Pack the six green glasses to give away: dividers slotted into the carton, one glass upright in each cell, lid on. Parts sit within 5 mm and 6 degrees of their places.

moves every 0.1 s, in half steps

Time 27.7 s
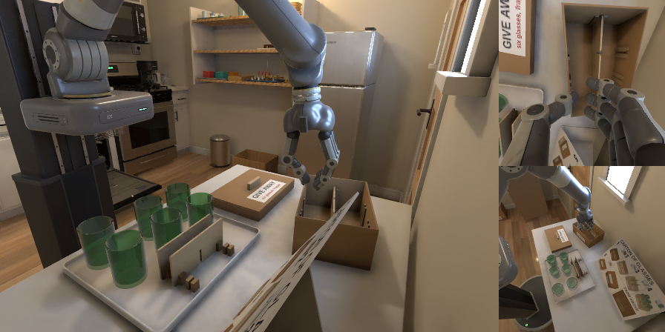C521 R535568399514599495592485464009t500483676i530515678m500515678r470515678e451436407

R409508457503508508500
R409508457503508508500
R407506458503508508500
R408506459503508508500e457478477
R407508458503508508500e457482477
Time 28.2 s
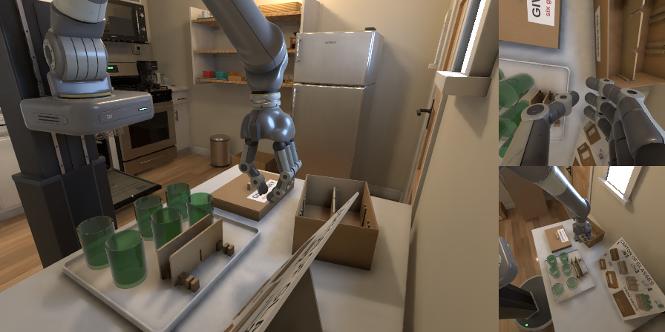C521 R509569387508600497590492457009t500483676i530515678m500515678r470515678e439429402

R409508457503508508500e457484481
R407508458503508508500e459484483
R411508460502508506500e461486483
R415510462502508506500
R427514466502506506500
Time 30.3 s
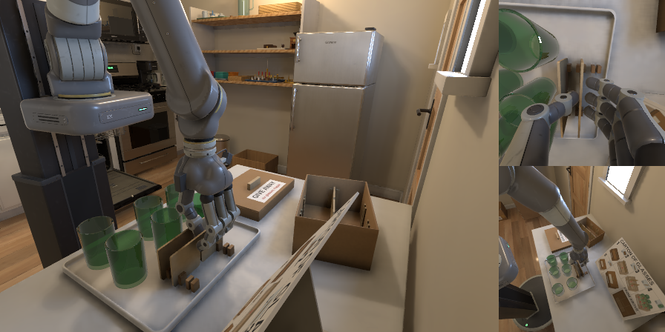C521 R477588372500600500586500449009t500483676i530515678m500515678r470515678e433432389

hold
Rt500505500i500496500m500495500r500496500
Rt500506500i500495500r500495500
Rt500506500i500495500m500494500r500495500
Rt500501500i500495500m500494500r500495500
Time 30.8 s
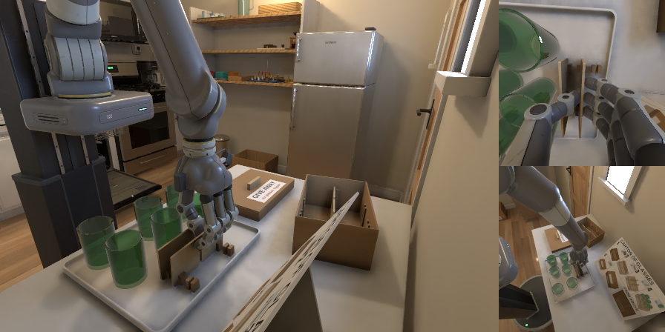C521 R477588372500600500586500449001t500487677i530511679m500511679r470511678e433432389

Rt500504498i500498499m500498499r500498499
Rt500512494i500495497m500495497r500495497
Rt500521490i500492496m500492495r500492496
Rt500522489i500490496m500490495r500490496
Ri500490496
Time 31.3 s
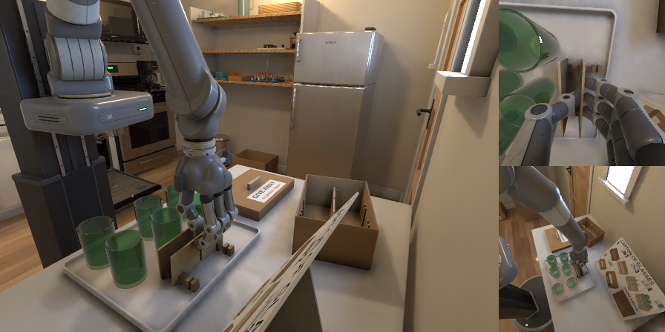C521 R477589372500600500586500449000t500489676i530510678m500510678r470510678e433432389

Rt500520490m500489496
hold
hold
hold
R500484500
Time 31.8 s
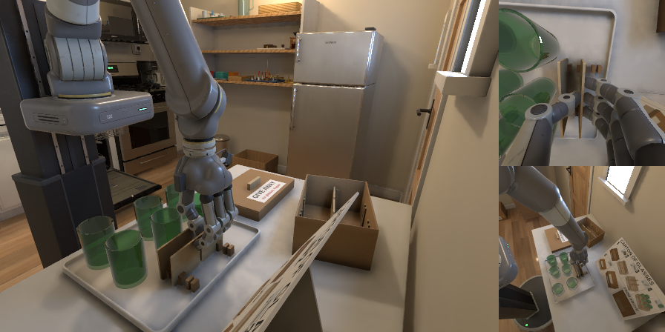C521 R477589372500600500586500449000t500489676i530510678m500510678r470510678e433432389

R500464500
R500446500
R500434500
R500420500
R500412500
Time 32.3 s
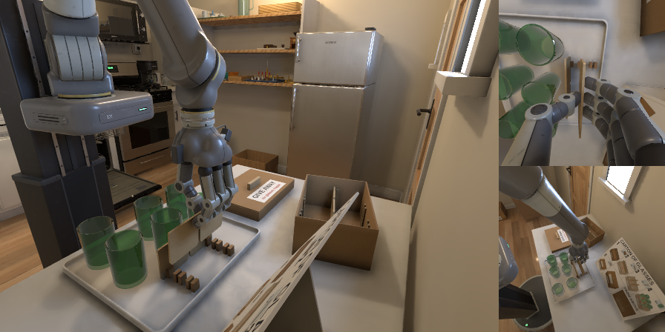C521 R477573372501600500586499449000t500489676i530510678m500510678r470510678e424423395

R510418503501504502500
R523430506501512502500
R550450512502524499500
R571468518502534496500
R589486523502542496500
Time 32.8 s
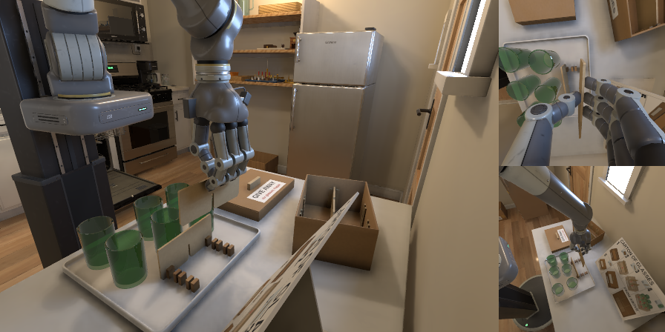C521 R487556375502600500576499435000t500489676i530510678m500510678r470510678e421418403

R598498524502548496500e552524498
R599504526499550496500e554526501
R599504526498548494500e559526510
R600502528500548493500
R600502528498550494500
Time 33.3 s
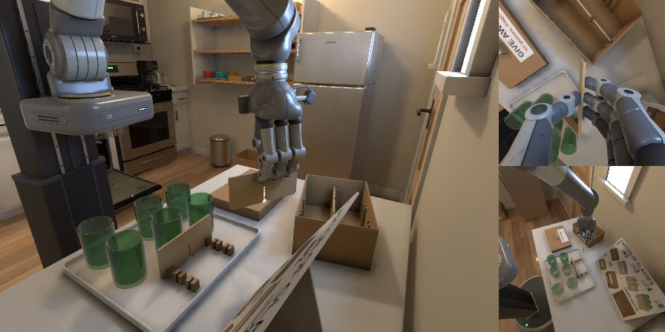C521 R515556382506600499538497407000t500489676i530510678m500510678r470510678e437425405

R599504526498550494500
R599504526497548492500
R596504525495546493500
R592502526497546495500
R582502523497540495500
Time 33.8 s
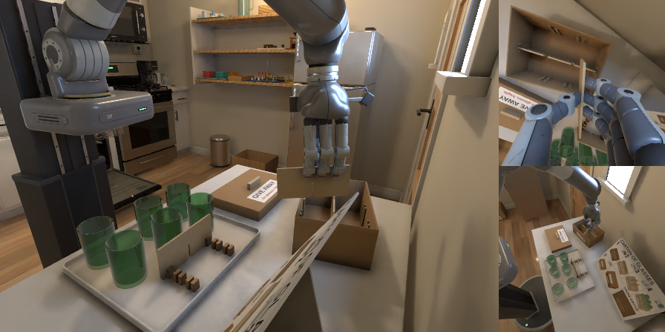C521 R542557389508599494492494400000t500489676i530510678m500510678r470510678e455436414

R569502518497534495500
R551502513498524497500
R536500509498516497500
R518500505499510498500
hold
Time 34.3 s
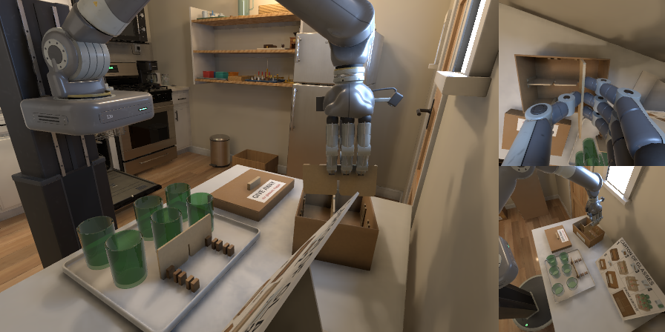C521 R555557393508599490470493405000t500489676i530510678m500510678r470510678e463444419

hold
hold
hold
hold
hold
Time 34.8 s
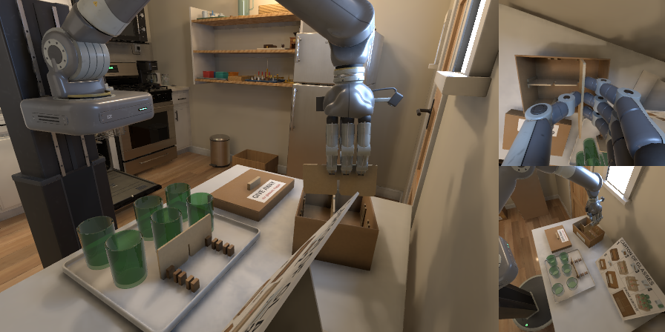C521 R555557393508599490470493405000t500489676i530510678m500510678r470510678e463444419

hold
hold
hold
hold
hold
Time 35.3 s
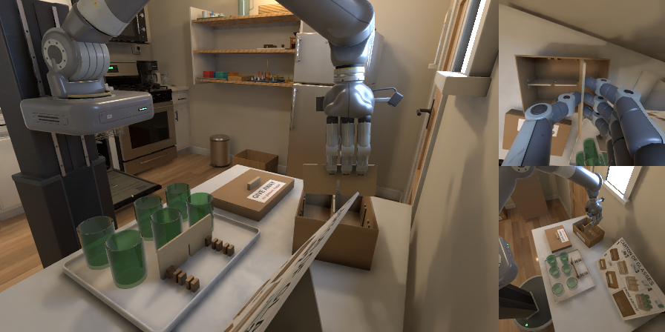C521 R555557393508599490470493405000t500489676i530510678m500510678r470510678e463444419

hold
hold
hold
hold
R500506500497500500500
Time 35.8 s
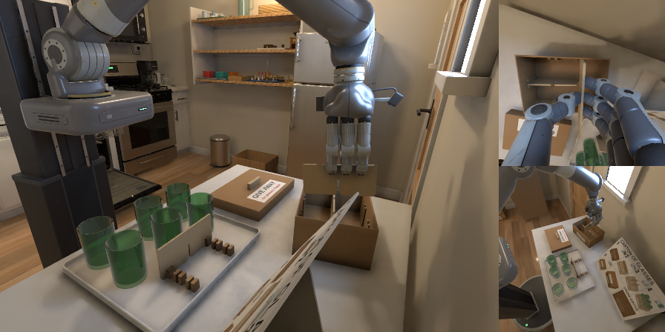C521 R555557393508599490470493405000t500489676i530510678m500510678r470510678e463444419

R501514502497498500500
R500520503
R500522500
R499518498
R497514500500500503500
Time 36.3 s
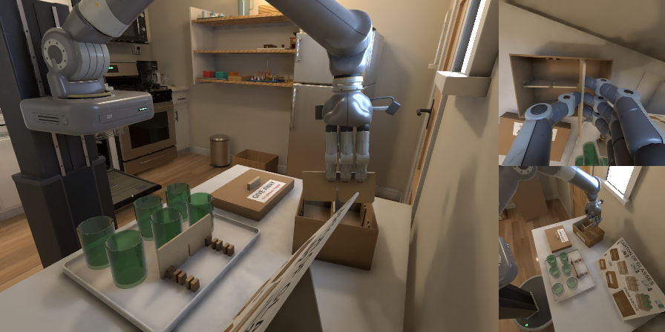C521 R555562393509599489471492405000t500489676i530510678m500510678r470510678e464446420

R497510500502500506500
R500510500
R503514498502500506500
R504516499502500506500
R506522498502500506500
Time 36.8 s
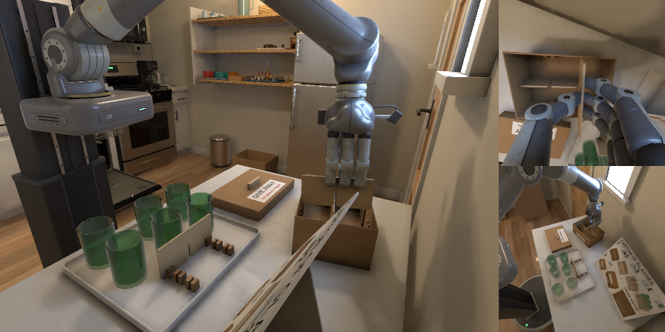C521 R555566393503599490472492404000t500489676i530510678m500510678r470510678e468451419

R506526498502500506500
R506534498502500506500e518538487
R504538499502500506500
R502542499
R500544500
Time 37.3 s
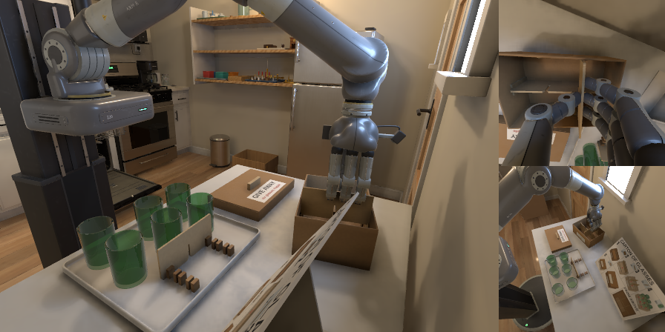C521 R556577393498600492472492404000t500489676i530510678m500510678r470510678e473462417

R500546500
R500544500
R500540500
R500532500
R500524500
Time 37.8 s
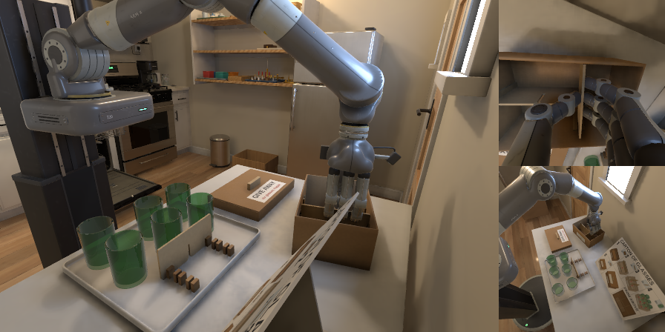C521 R556587393498600492472492404000t500489676i530510678m500510678r470510678e475467416

R500516500
R500508500
hold
Rt500519491m500489495r500490496
hold
Rt500514494i500492497m500491497r500492497
Rt500505498i500497499m500497499r500497499
Rt500499500i500501500m500501500r500501500
Rt500498500i500502500m500502500r500502500
Rt500497500i500503500m500503500r500503500
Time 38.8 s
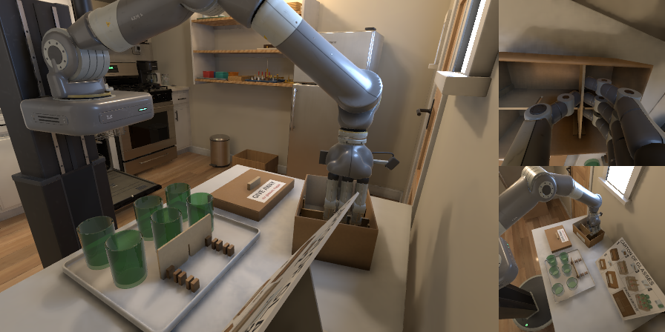C521 R556589393498600492472492404002t500487676i530512678m500512678r470512678e476468416

Rt500496500i500504500m500504500r500504500
Rt500495500i500504500m500504500r500504500
hold
hold
hold
hold
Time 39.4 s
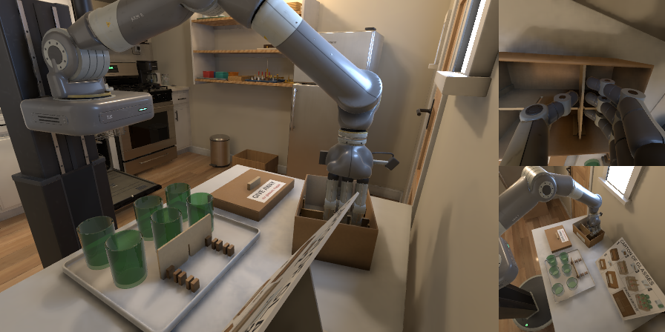C521 R556589393498600492472492404011t500481676i530516678m500516678r470516678e476468416

hold
R500482500
R500462500
R500444500
R497436500
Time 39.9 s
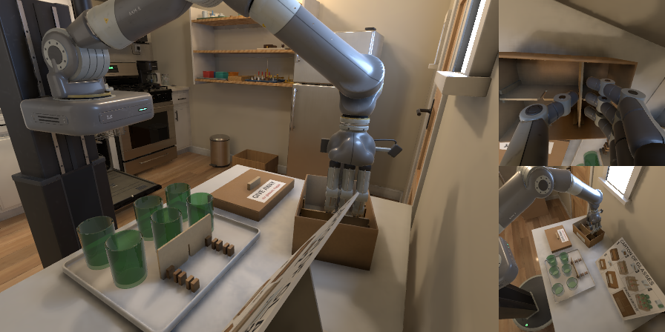C521 R556580393498600492472492404012t500481676i530516678m500516678r470516678e474463417

R492432499500498500500
R479438498503492500500
R457452491507480500500
R436470486509470499500
R416488481512464499500e441440451
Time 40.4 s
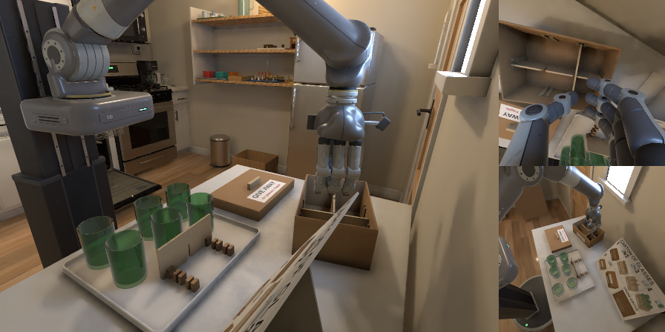C521 R542567390501600498494498400012t500481676i530516678m500516678r470516678e461445411

R404500482513458501500
R403506480514456502500
R404508482515456504500
R403510480515456504500
R403510480513456505500
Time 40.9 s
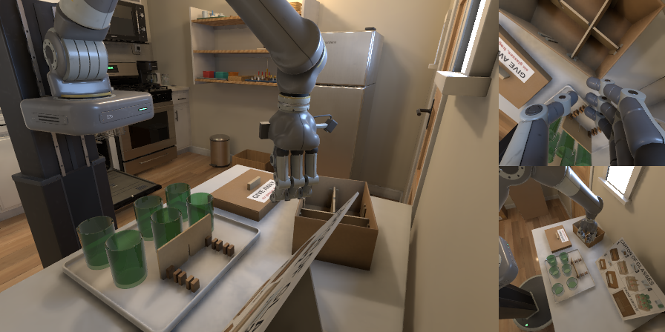C521 R518569385498600509532509406012t500481676i530516678m500516678r470516678e448437400

R404508482515454507500
R404508482513456508500
R403510480511456509500
R404510482512456511500e467498467
R410512483511458512500e469500470
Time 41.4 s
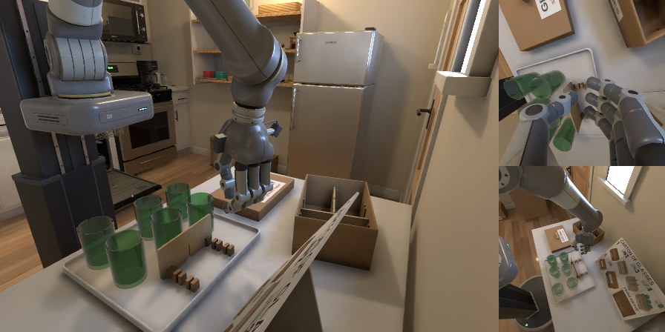C521 R490572380485597517567523429012t500481676i530516678m500516678r470516678e436434391

R415512484510460510500
R428516487507464510500
R441520490504472509500
R463524492502482506500
R481524494502492503500
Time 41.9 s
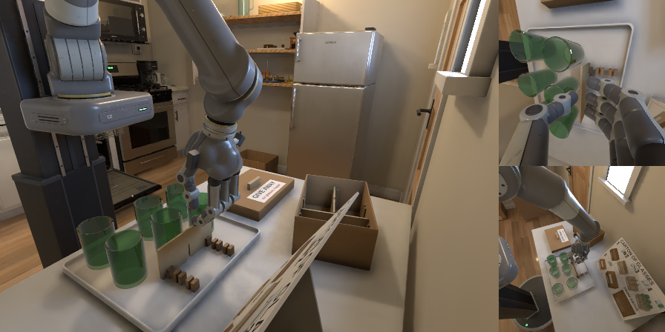C521 R474577377474595516581530450012t500481676i530516678m500516678r470516678e433434386

R492516499501496502500
hold
hold
hold
Rt500492500i500494500m500494500r500489496
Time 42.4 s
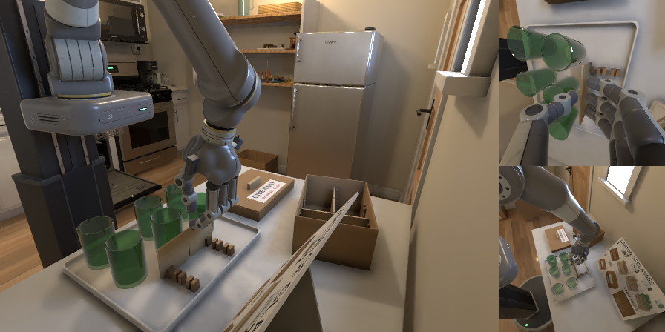C521 R474578377474595516582531451012t500481676i530516678m500516678r470516678e433436385

Rr500488495
Rr500488495
Rr500489495
Rr500489494
Rr500489494
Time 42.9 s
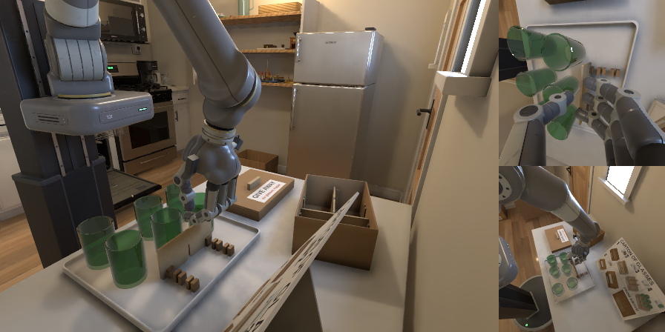C521 R474578377474595516582531451014t500473676i530511678m500511678r470497669e433436385

Rr500489493
Rr500490493
Rr500490493
Rr500490492
Rr500492493
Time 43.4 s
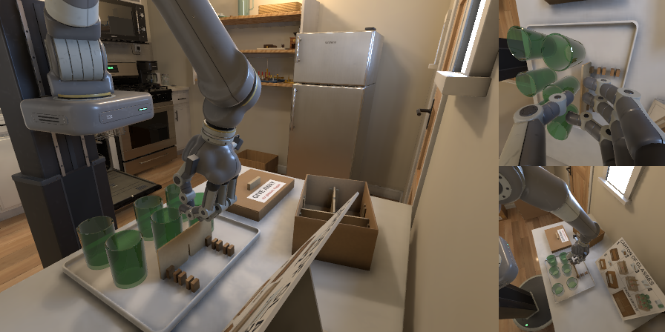C521 R474578377474595516582531451014t500473676i530511678m500510678r470481658e433436385

Rr500495494
R498502501r500497496
R498516501r500498496
R500530500r500498496
R502538499r500499496
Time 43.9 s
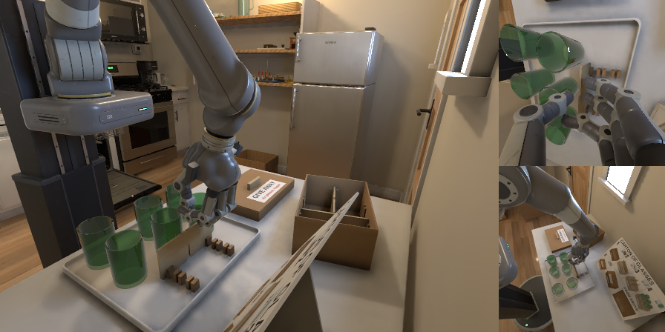C521 R474583377473595516581531451014t500473676i530511678m500510678r470477651e435438384

R500538500r500499496
R500532500r500499496
R500526500r500499496
R500514500r500499496
R500504500r500499496
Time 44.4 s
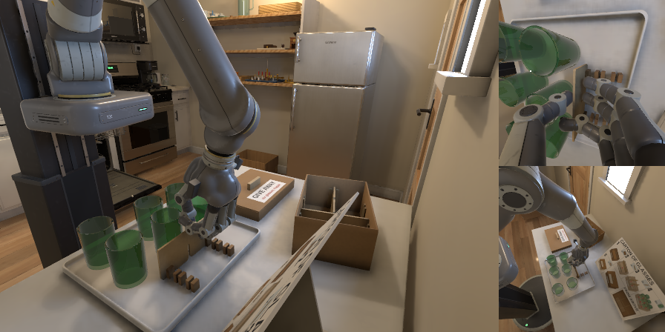C521 R474590377473595516581531451014t500473676i530511678m500510678r470475644e438443382

Rr500499496
Rr500499496
Rt500506500m500494497r500499496
Rm500488495r500499496
Rm500488495r500500496
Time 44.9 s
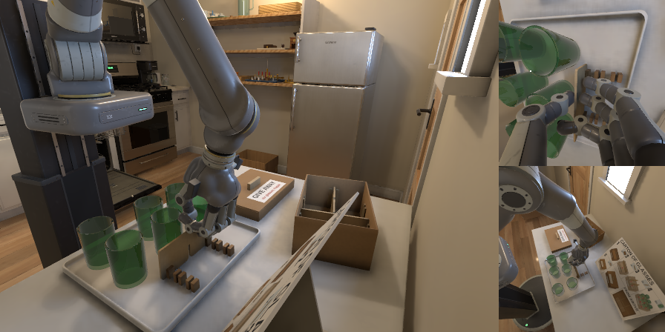C521 R474590377474595516582531451002t500477676i530511678m500503675r470474638e438443382

Rt500503500m500490495r500500496
Rt500504499m500489494r500500496
Rt500506498m500489494r500500496
Rt500508497r500500496
Rt500510497r500500496
Rt500512496r500500496
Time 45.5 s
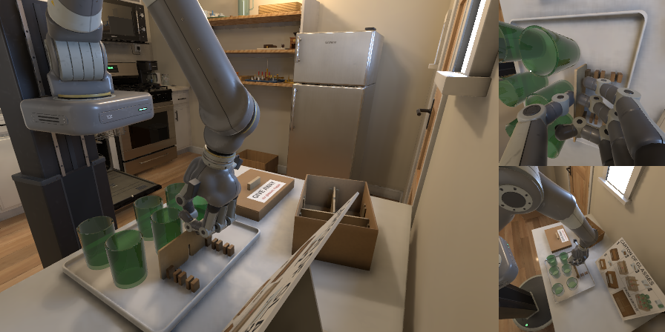C521 R474590377474595516582531451000t500478676i530511678m500501674r470474630e438442382

Rt500512496r500500496
hold
hold
R500484500
R500464500
R500446500
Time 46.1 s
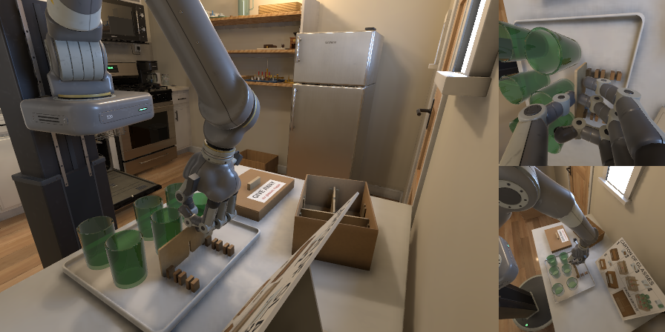C521 R474586377474595516582531451000t500479676i530511678m500502674r470474627e437440383

R500432500
R500418500
R501410502501502502500e462454529
R511416505501506502500e468464525
R526432509500510500500
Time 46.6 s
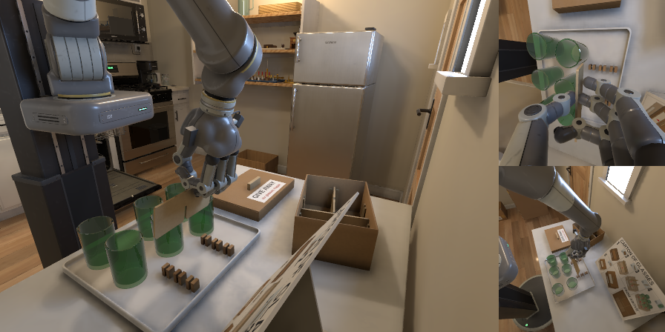C521 R475564377474595516581530450000t500480676i530511678m500502674r470474627e427428391

R550452516502522499500
R573470524503532498500
R588488531503538498500
R596498533500540497500
R597502534499542496500
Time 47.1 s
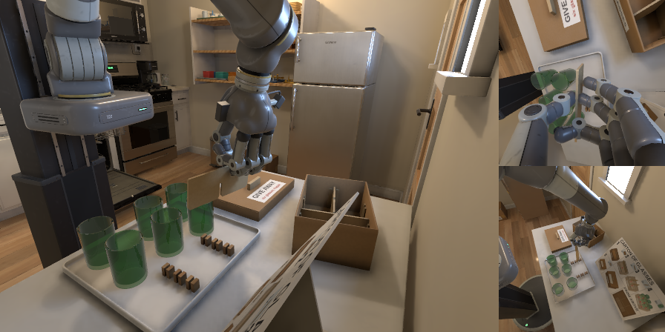C521 R495556385482596524563530428000t500480676i530510678m500502674r470474627e433430393

R597504534500544493500
R597504534500544493500
R597504534498542494500
R597504534498542494500
R597504534498544494500
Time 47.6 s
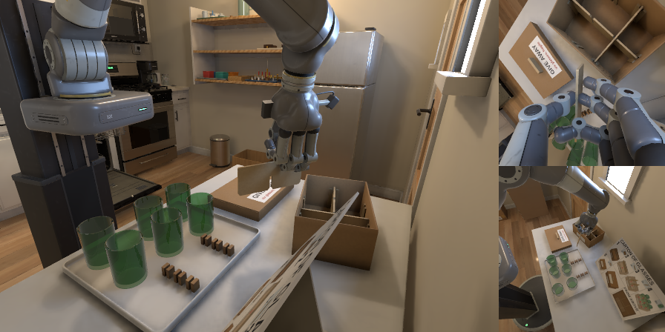C521 R522557395497596527530527408000t500480676i530510678m500502674r470474627e445436397

R597502534498544494500e537522518
R597502534497542492500e539524521
R596502533495542493500e541524530
R592504533497540495500
R581504529497536495500
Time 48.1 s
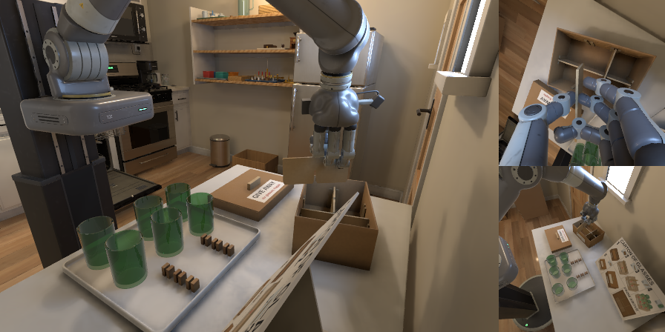C521 R549558404510597524493524403000t500480676i530510678m500502674r470474627e457444404

R568502523497530495500
R550500516497522495500
R535500512498516497500
R519502506
hold
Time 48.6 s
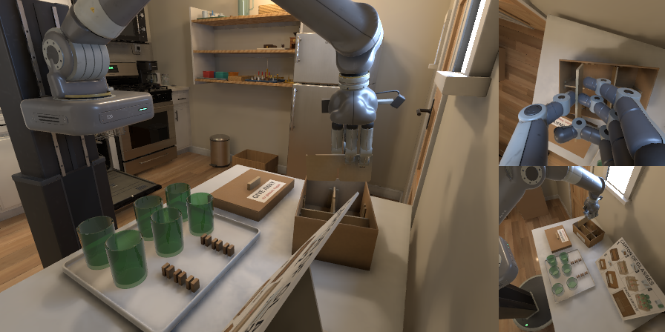C521 R562558409516597519475523406000t500480676i530510678m500502674r470474627e463448410

hold
hold
R498502501494502499500
R500504503488504501500
R499502506486504505500
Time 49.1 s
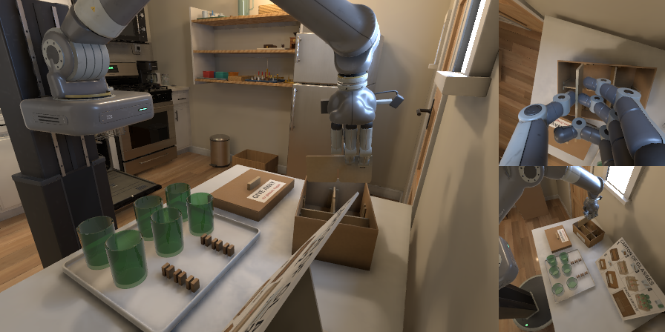C521 R562559409516598514473518405000t500480676i530510678m500502674r470474627e464447414

R501502504486502505500
R501506502
R500508500
R499514498
R500520500
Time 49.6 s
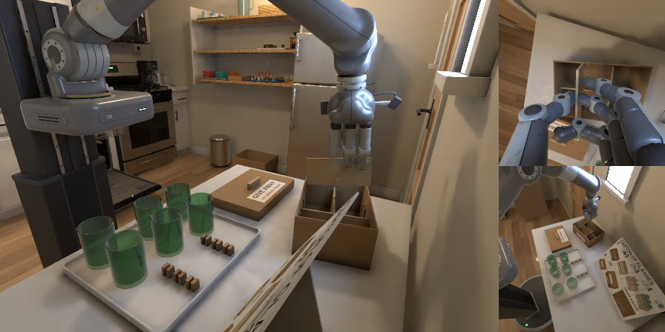C521 R562561409515599509472513405000t500480676i530510678m500502674r470474627e465448416

R498518501500500503500
R497514500
R499512498501500504500
R500512500502500506500
R503514500502500506500
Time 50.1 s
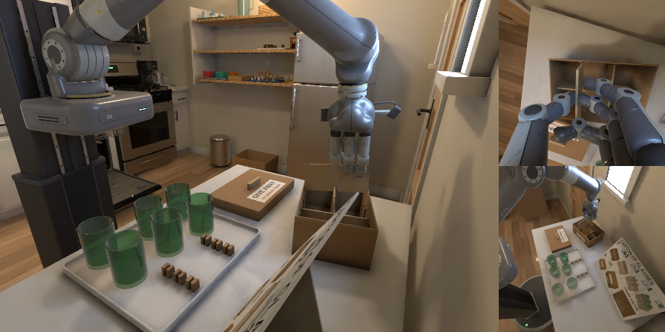C521 R562565409511599509472512405000t500480676i530510678m500502674r470474627e467451416

R504516499502500506500
R504522499502500506500
R506528498502500506500
R506534498502500506500
R503538498501500504500
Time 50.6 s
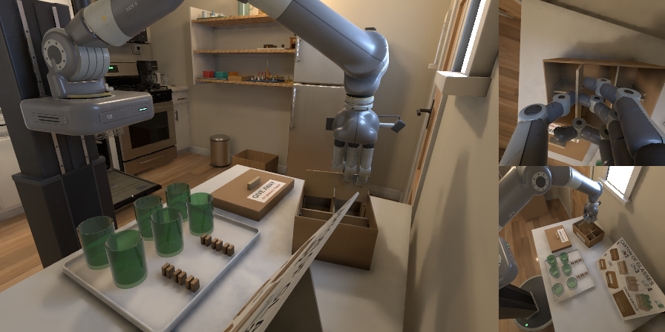C521 R563572409505599511471512405000t500480676i530510678m500502674r470474627e472460416

R502542499501500502500
R500546500
R499546498
R500542500
R500538500
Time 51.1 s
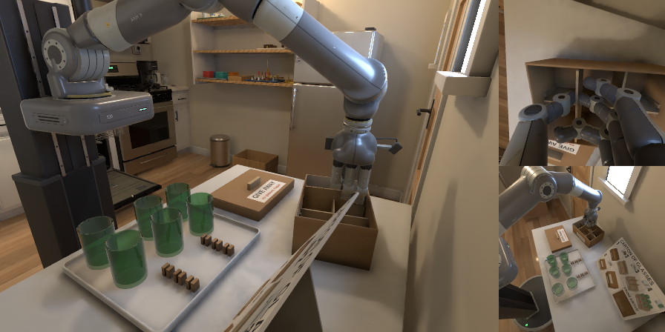C521 R563584409504599512471512405000t500480676i530510678m500502674r470474627e475468415

R500532500
R500526500
R500516500
R500508500
hold
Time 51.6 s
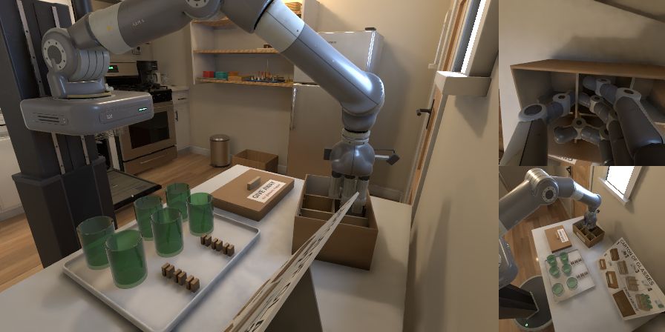C521 R563590409505599512471512405000t500480676i530510678m500502674r470474627e476471415

hold
Rt500498500m500507504r500500496
Rm500509504
Rt500497500m500510504r500500496
Rt500499500m500507503r500501496
Rm500502501r500501496
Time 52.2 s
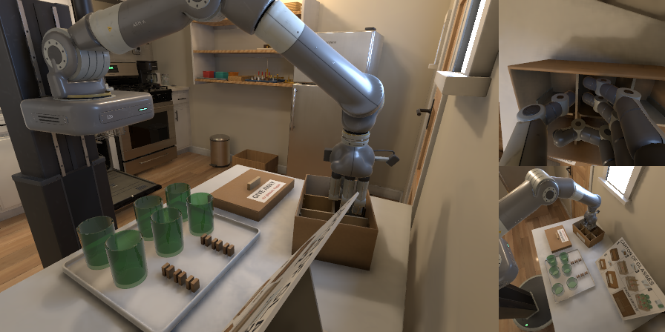C521 R563591409504599512471512405010t500478676i530510678m500512679r470474622e477472415

Rt500501500m500499500r500501497
Rm500498499
hold
Rt500501500m500499499
hold
